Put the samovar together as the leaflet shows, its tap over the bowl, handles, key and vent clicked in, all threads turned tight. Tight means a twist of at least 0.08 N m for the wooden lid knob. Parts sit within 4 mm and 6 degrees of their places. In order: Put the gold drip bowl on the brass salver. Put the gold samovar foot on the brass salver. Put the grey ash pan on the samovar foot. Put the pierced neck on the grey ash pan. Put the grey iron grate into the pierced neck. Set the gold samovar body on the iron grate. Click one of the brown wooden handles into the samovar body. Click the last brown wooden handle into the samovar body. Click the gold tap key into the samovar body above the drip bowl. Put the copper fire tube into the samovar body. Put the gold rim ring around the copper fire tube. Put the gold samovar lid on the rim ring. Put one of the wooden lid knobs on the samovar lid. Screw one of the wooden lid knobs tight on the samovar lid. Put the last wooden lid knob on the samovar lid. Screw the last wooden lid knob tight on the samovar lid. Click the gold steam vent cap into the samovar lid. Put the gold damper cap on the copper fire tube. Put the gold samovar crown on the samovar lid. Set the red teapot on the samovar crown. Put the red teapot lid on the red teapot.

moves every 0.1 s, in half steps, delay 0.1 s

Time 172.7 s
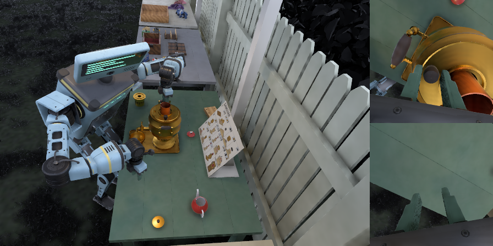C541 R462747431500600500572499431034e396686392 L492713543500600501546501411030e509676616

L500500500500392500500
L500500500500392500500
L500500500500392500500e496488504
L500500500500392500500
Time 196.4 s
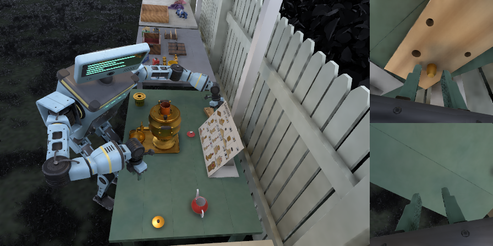C541 R462747431500600500572499431034e396686392 L592774594523594476572500569033e506701620

hold
L500502500500500500467
hold
L500500500
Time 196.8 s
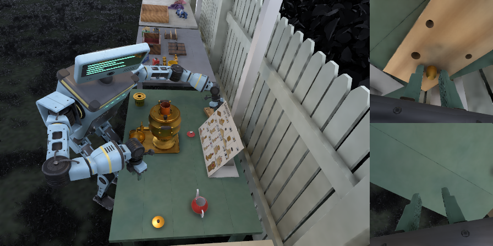C541 R462747431500600500572499431034e396686392 L592774593523594476572500569019e506702620

hold
R503502497 L500494500
R518510475 L499466499500506500500e499478507
R538522451 L497430497500512500500
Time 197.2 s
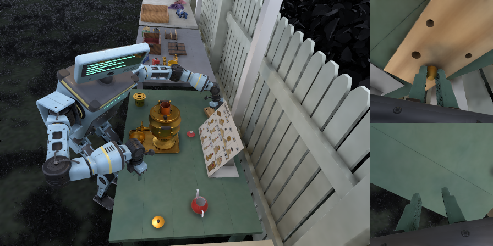C541 R463747430500600500572499431034e396686392 L592773593523594475573500569016e506701620

R556532426500502500500 L490398493500520500500
R565540410 L480384487501528501500
R568540404500502500500 L467380480500532500500
R569540403 L454384470499536501500
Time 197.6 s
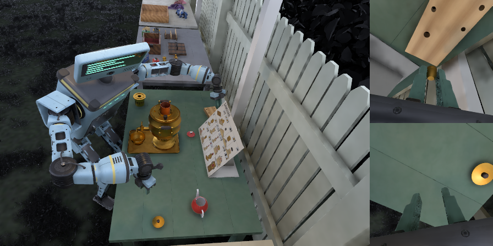C541 R475754413500600500571500430034e401689394 L589750591519594472583499555016e504693625

R566538406499502499500 L441398464499538501500
R561536415499504499500 L429416456499542501500
R551530430 L419436452501556501500e488478519
R538522448 L413450449501572501500
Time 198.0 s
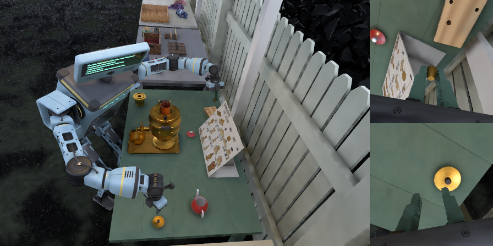C541 R488762393499600500570500428034e412694399 L575730583510594467596499527016e500687632

R522512471 L405456444499568501500
R510504490 L396458438499554501500
R501500499 L392458434499546501500
L390456433499544501500
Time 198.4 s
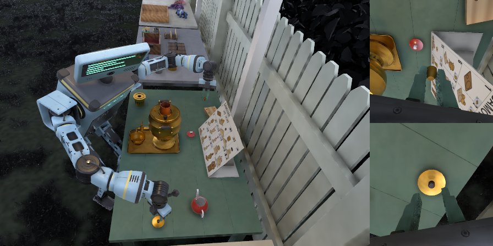C541 R492765388500600499570500428034e418697404 L554720571495594467598499482016e497685635

L390456433500544503500
L389456434500544503500e511486488
L389456434500544503500e516484482
L392458437499544501500e522484471
